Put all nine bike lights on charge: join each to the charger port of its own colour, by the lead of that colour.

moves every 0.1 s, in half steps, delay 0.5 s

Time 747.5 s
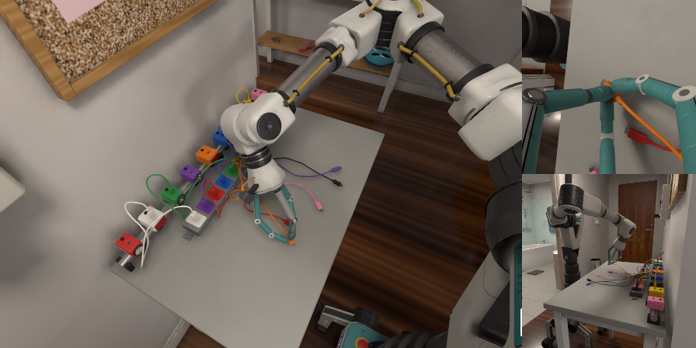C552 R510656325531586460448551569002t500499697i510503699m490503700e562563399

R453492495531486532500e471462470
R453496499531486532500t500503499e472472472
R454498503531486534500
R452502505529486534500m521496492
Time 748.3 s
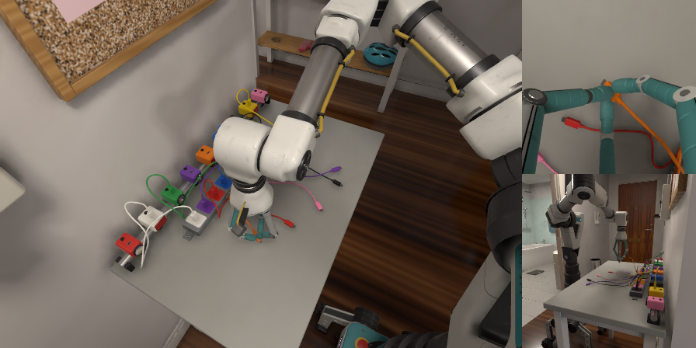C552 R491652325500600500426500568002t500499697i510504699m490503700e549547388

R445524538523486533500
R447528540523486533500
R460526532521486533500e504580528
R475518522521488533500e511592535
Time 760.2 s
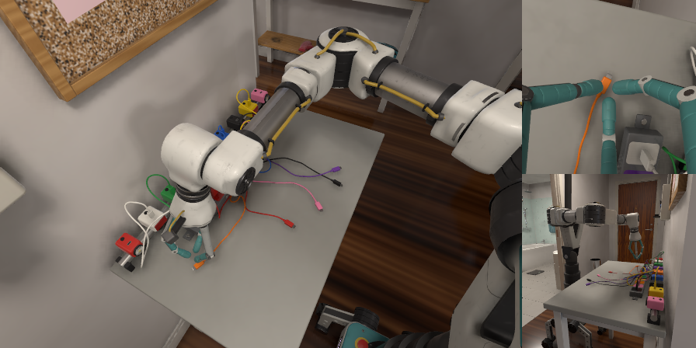C552 R456653313483597485433499574017t500484699i512507699m488507699e536579385

R500528500
R500516498
hold
hold
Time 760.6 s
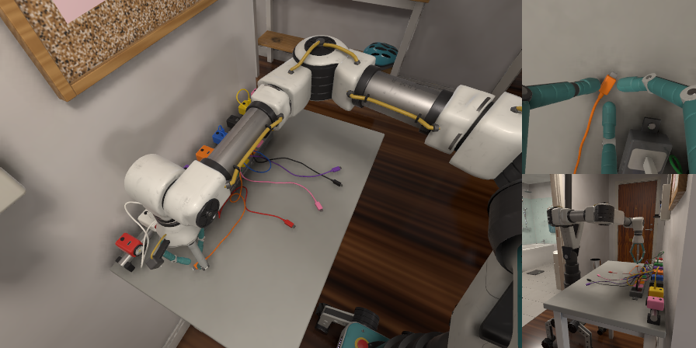C552 R455661313499600499433500574021t500483699i515508699m485509699e525578374

Rt500505500i496498500m504498500
hold
Rt500505500i496498500m504497500
Rt500502499i498499499m501499499
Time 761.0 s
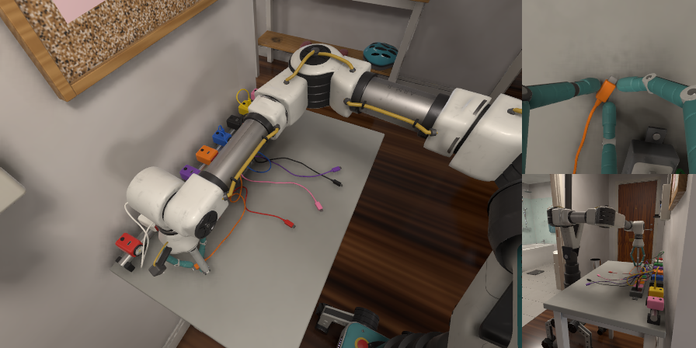C552 R455667314500600500433500574022t500483699i515508699m485509699e524581373

Rt500509496i488493495m511493495
Rt500518493i479487490m520488491
Rt500523491i475483487m524485489
Rt500519493i483484491m514488493
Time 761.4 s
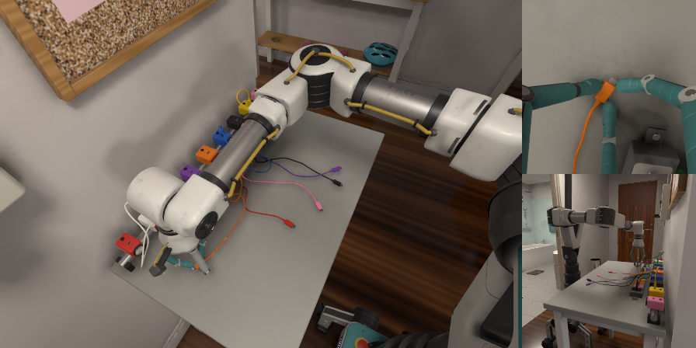C552 R455667314499600500433499574017t500485700i513508700m487508700e524581373

Rt500516494i490486494m507490496
Rt500515495i490485494
Rt500516494i490485494
R502500498i490485494m507489496
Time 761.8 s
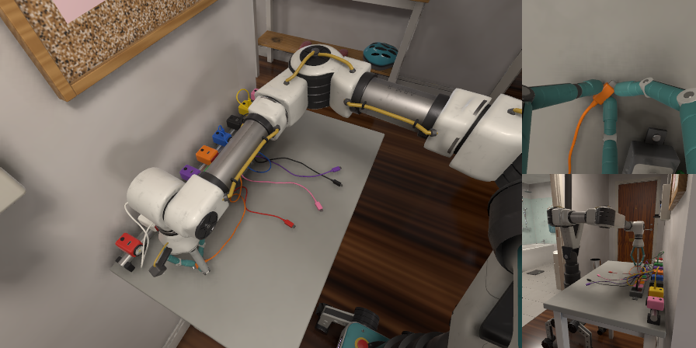C552 R455667314499600500433500574010t500486699i508508698m493506697e524581373

hold
Rt500517494i490484494m506489496
Ri489483494m508488496
Rt500519493i487481492m510487494
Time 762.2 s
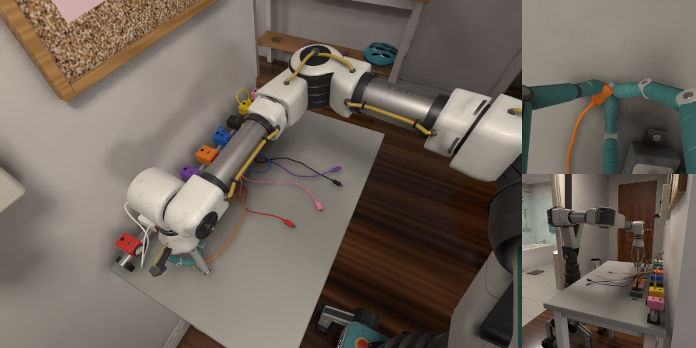C552 R455667314499600500433499574009t500486699i507507698m494506697e524581373

Rt500521492i484479490m513485492
Rt500522491m514484492
Ri484479490m513484493
Ri484479490m512485493
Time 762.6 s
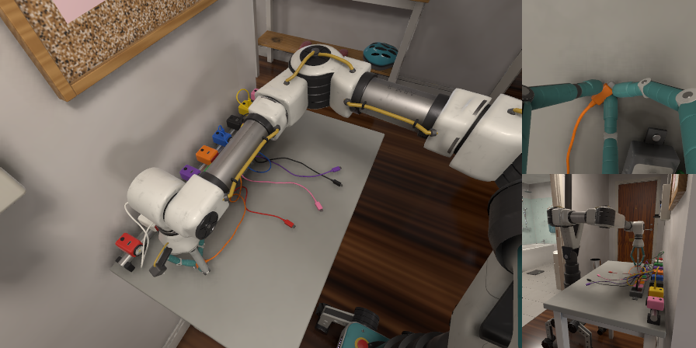C552 R455667314499600500433499574009t500486698i507507698m494506697e524581373

R502498498
R507492495
R515484492500498500500t500523492i485478490m510485494
R527480490500490500500t500517495i493484495m502490498
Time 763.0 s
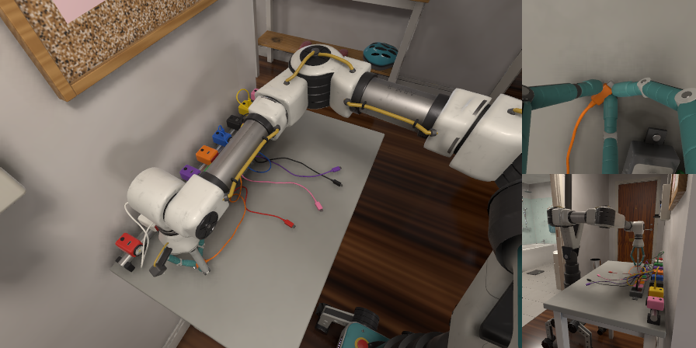C552 R455667314499600500433499574008t500486698i507506698m495505697e524581373

R535482489500480500500m502489498
R543486490500470500500t500519493
R545490489500462500500t500522492i492487495m503489497e517490518
R545492491500458500500
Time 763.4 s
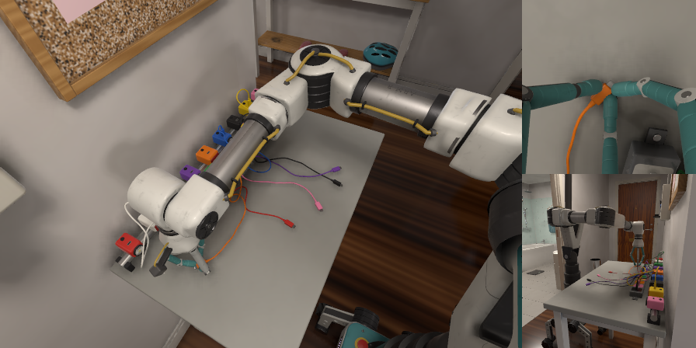C552 R456667314500600500433500574008t500485698i508505698m495505697e525581373

R543494492500456500500t500521493i491487494m503487496
R541494492500454498500
R540494494500454498500i490486494m504486496
R538494496500454498500
